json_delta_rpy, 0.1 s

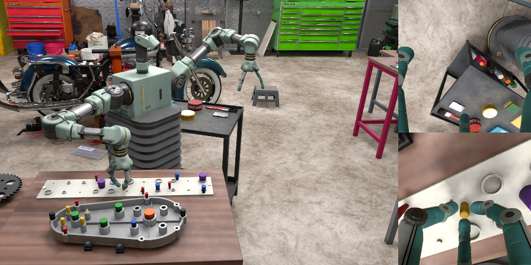R 355 -418 1028, 0 0 -100, -99 17 0, 22, tips 0 -19 147, 16 9 147, -16 9 147. L 414 435 1300, 0 0 -100, 0 -100 0, 142, tips 0 82 147, 71 -41 147, -71 -41 147. Base. Camera 1482 -1204 1909, -59 68 -42, 75 66 1

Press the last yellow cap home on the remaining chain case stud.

{"right": {"position": {"x": -0.1, "y": 0.5, "z": -0.8}, "grip": 0.08, "thumb": {"thumb_x": 0.0, "thumb_y": 2.0, "thumb_z": 0.0}, "index": {"index_x": -1.4, "index_y": -1.0, "index_z": 0.1}, "middle": {"middle_x": 1.3, "middle_y": -0.8, "middle_z": 0.1}}}
